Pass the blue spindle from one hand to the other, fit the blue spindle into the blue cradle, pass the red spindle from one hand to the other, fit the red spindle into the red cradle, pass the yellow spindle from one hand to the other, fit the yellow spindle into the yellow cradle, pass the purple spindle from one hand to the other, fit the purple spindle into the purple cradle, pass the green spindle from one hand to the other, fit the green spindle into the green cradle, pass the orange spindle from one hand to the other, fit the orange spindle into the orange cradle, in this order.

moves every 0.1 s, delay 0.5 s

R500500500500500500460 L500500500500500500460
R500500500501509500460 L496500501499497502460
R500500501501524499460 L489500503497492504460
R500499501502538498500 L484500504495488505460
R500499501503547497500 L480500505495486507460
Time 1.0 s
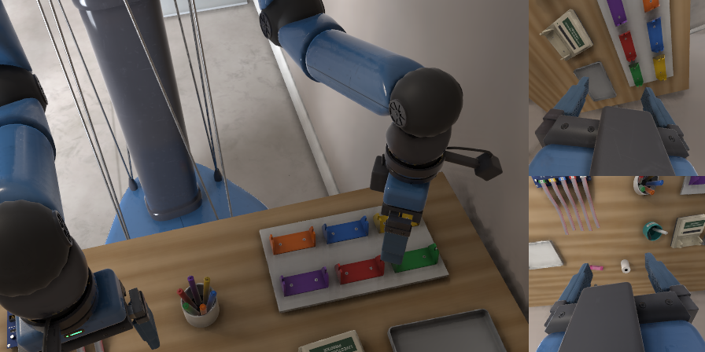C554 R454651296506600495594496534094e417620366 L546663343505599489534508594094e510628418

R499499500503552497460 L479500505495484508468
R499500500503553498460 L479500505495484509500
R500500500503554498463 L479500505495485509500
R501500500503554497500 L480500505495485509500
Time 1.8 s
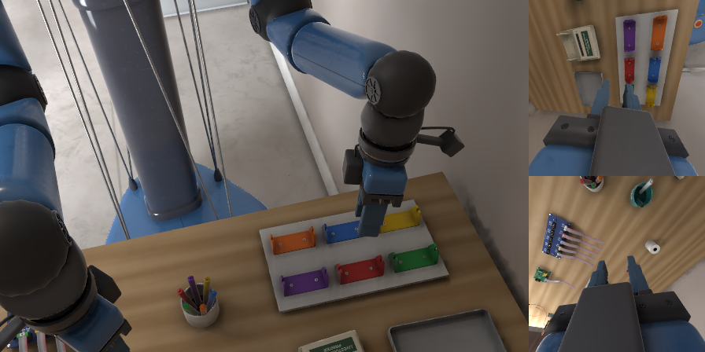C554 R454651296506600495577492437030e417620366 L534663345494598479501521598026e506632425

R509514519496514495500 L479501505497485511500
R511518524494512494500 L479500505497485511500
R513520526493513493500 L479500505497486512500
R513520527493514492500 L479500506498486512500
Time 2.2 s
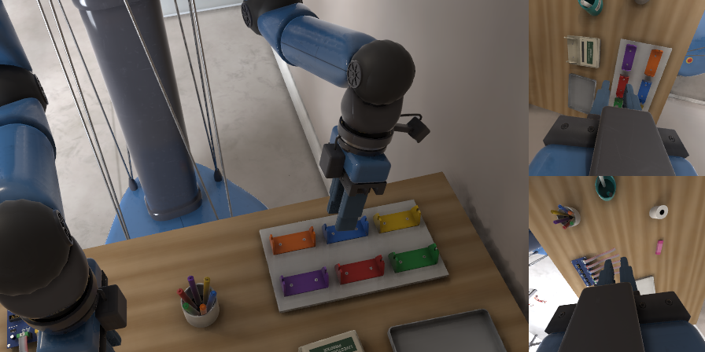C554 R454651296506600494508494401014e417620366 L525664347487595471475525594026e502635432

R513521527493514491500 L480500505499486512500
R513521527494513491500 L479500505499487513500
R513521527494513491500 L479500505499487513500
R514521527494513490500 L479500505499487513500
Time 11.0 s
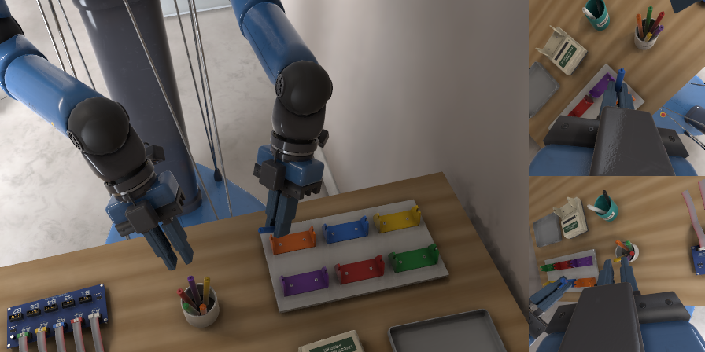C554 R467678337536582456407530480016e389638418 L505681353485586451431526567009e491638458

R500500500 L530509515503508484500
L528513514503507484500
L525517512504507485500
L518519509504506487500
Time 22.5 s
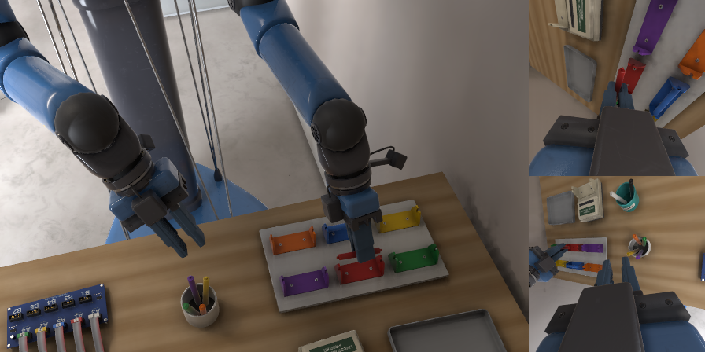C554 R472671341548583470415534459020e391638415 L539694347524586455477550583008e495638448

R500510500491487508500
R500510500491487508500
R500510500491486508500
R500510501491486509500
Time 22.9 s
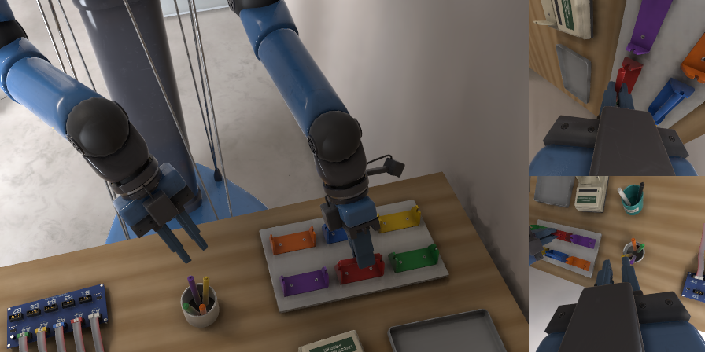C554 R472675341544584467423516438020e391638416 L540698347526586456479550584008e495638447

R500510501491487509500
R500509500492489507500
R500507500494491506500
R500503500497494504500
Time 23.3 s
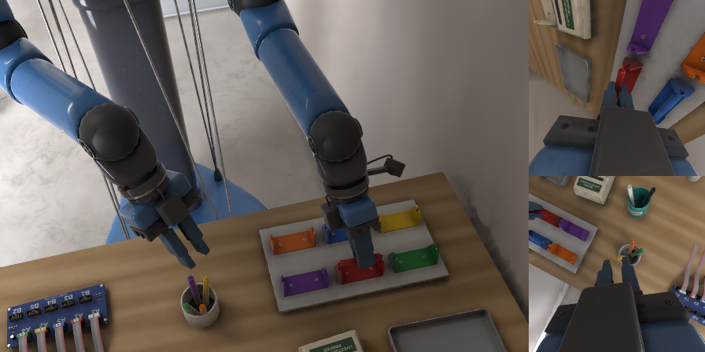C554 R472680340541584464437498423020e390638416 L540698347526586456479550584008e495638447

R500501500499498501500
hold
hold
L501502500
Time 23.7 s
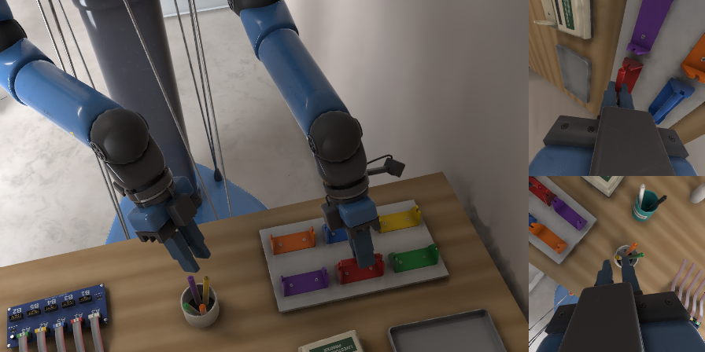C554 R472684341537584461453481414020e390638416 L540698347526586456479550584008e495638447

L502504500500499499500
L502505500
L501505500
L501504500
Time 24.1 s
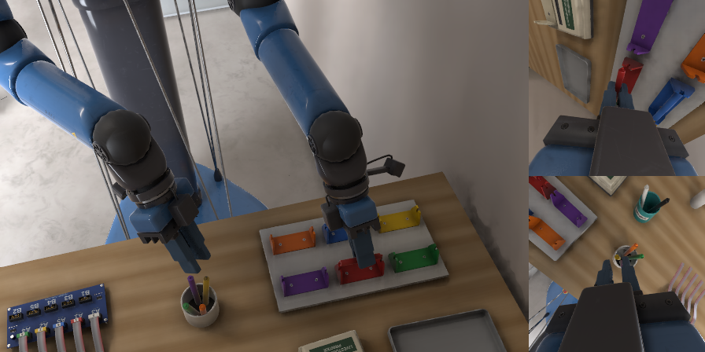C554 R472685340537584461457478412020e390638416 L540698347526586456479550584008e495638447

L501504501
L501505501500500498500
L500505500500501496500
L500505500501500496500
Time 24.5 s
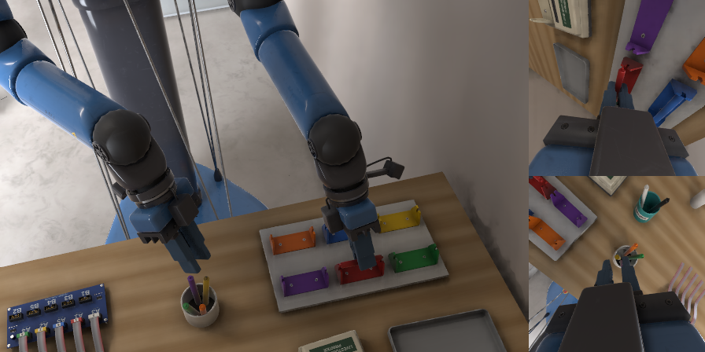C554 R472685341537584461457478412020e390638416 L541700347527586456478550584008e495637447

L500505500501500496500
hold
hold
hold
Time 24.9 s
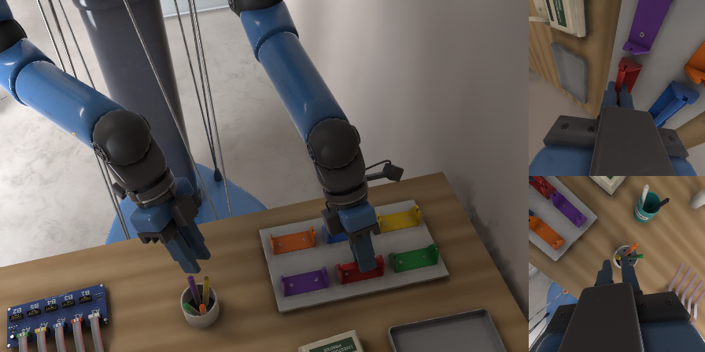C554 R472685341537584461457478412020e390638416 L541702347529585456480550584008e495637446

L500501500501500500510
L500501500501500500507
hold
hold
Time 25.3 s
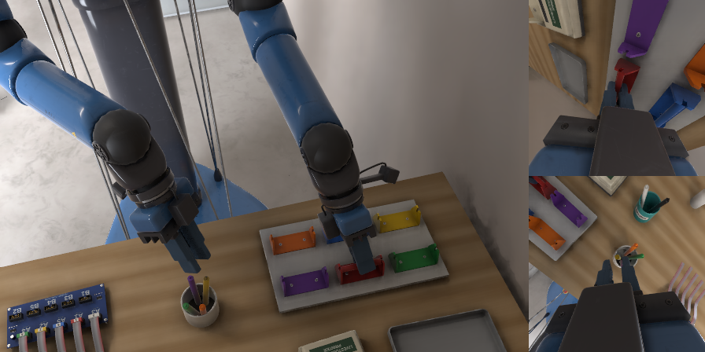C554 R472685341537584461457478412020e390638416 L541703347532584456482551584008e495637446

hold
hold
hold
hold
R503508497 L498490503499499500500
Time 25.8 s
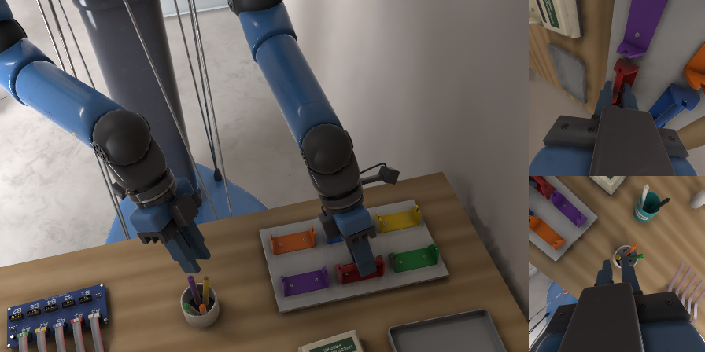C554 R472685341537584461457478413020e390638416 L541704347532584457482550585018e495637446

R507516493 L496481505499499501510
R508518492 L493477506498497506500
R507515492 L491477506496495510500
R505512494 L490481504495495510500
R504508497 L490486503496496509500
R502504499 L494492502
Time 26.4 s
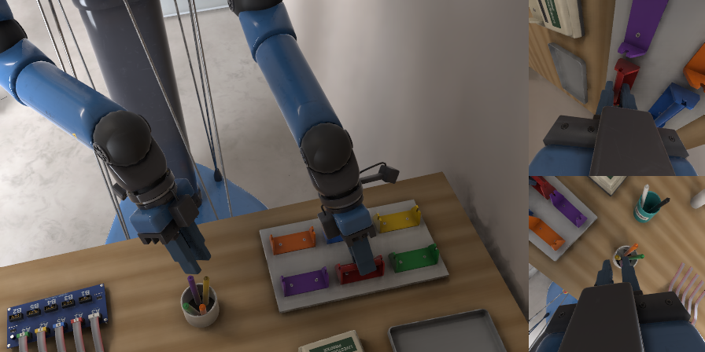C554 R473686340537584461457478412020e391638415 L541702348533584457482551584015e495638447

hold
L500500500500500500500
R499500500500500500480 L500500500
hold
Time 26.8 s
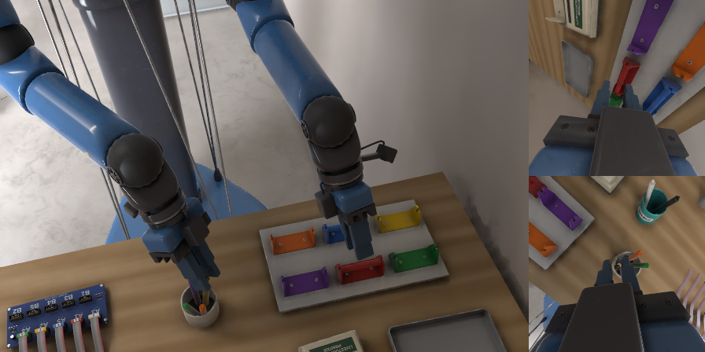C554 R476693337537584461457478412020e394638412 L537692350525585454471552580025e493638452

R500499500
hold
hold
hold
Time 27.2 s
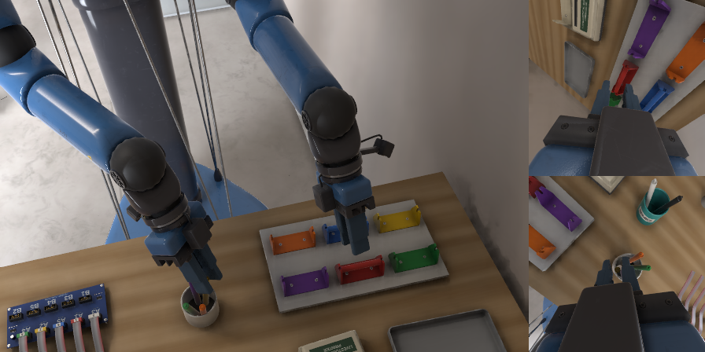C554 R476695336537584461457478413020e395638412 L535690351522585453467552579025e493638453

hold
hold
R500492501 L494496500499498503500
R501482502 L487491501498496506500
